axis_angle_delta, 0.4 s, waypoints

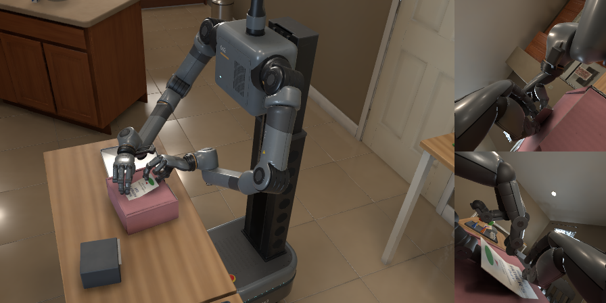R 556 49 108, 33 62 -71, 35 62 70, 9, tips 17 35 123, 25 61 125, 6 60 125, -13 40 66. L 464 37 117, 83 9 -55, -56 16 -81, 21, tips 17 -26 124, 25 -63 125, 6 -64 125, -13 -40 67. Base. Camera 850 1164 1129, -42 -68 -60, -87 49 5

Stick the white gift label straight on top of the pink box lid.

right position: 0.0 0.0 -0.1; gripper: 1.6; thumb: -0.1 -0.7 0.1; index: 0.0 0.0 0.0; middle: 0.0 0.0 0.0; ring: 0.0 0.0 0.1
left position: 0.0 0.1 0.0; rotation: 0.35 0.93 -0.12 0.1; gripper: 2.0; thumb: -0.2 -0.1 0.0; index: 0.0 0.1 0.0; middle: 0.0 0.0 0.0; ring: 0.0 0.0 0.0
base: 0.0 0.0 0.0
